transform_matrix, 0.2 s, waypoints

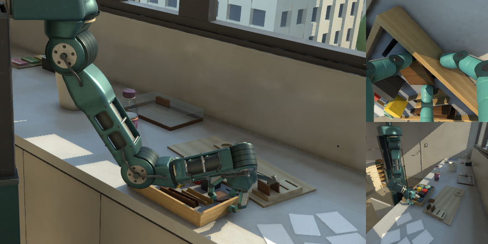R 506 -75 910, -6 42 -91, -78 -58 -21, 48, tips 0 -31 152, 25 14 152, -33 19 153. Base. Camera -145 -1353 1663, 34 87 -35, 94 -34 7
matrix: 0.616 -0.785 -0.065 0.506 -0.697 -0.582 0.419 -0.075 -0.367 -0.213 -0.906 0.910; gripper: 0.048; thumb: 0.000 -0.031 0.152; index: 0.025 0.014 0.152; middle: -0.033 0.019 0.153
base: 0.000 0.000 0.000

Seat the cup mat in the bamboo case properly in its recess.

matrix: 0.617 -0.784 -0.063 0.506 -0.698 -0.583 0.415 -0.076 -0.363 -0.212 -0.908 0.907; gripper: 0.028; thumb: 0.000 -0.026 0.151; index: 0.021 0.013 0.151; middle: -0.024 0.014 0.150
base: 0.000 0.000 0.001
